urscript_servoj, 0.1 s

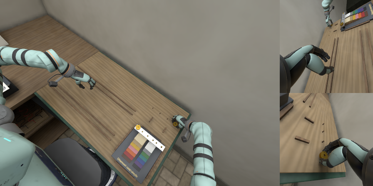R joints 71 61 -69 64 136 -62 -39, 612 -290 870, 0 0 -100, 50 87 0, 19, tips 13 24 104, 20 56 105, 5 55 104. L joints 52 84 -28 135 107 -75 42, 402 198 1021, 0 0 -100, -71 71 0, 25, tips 13 -21 104, 20 -58 105, 5 -58 105. Torso joints 227. Base. Camera 242 -193 1599, 47 24 -85, 61 -79 11
servoj([1.2433, 1.0653, -1.2051, 1.1203, 2.3676, -1.0807, -0.6852]) # right
rq_move(195) # right
set_thumb([0.013, 0.024, 0.104]) # right
set_index([0.020, 0.056, 0.105]) # right
set_middle([0.005, 0.055, 0.104]) # right
servoj([0.9042, 1.4738, -0.4974, 2.3586, 1.8742, -1.3076, 0.7245]) # left
rq_move(177) # left
set_thumb([0.013, -0.021, 0.104]) # left
set_index([0.020, -0.058, 0.105]) # left
set_middle([0.005, -0.058, 0.105]) # left
set_torso([0.227])
set_base([0.000, 0.000, 0.0000])

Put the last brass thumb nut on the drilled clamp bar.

servoj([1.2583, 1.0801, -1.2036, 1.1391, 2.3691, -1.0925, -0.6624]) # right
rq_move(242) # right
set_thumb([0.015, 0.040, 0.099]) # right
set_index([0.019, 0.047, 0.102]) # right
set_middle([0.005, 0.047, 0.102]) # right
servoj([0.9024, 1.4753, -0.4961, 2.3590, 1.8743, -1.3060, 0.7230]) # left
rq_move(176) # left
set_base([0.000, 0.000, -0.0001])
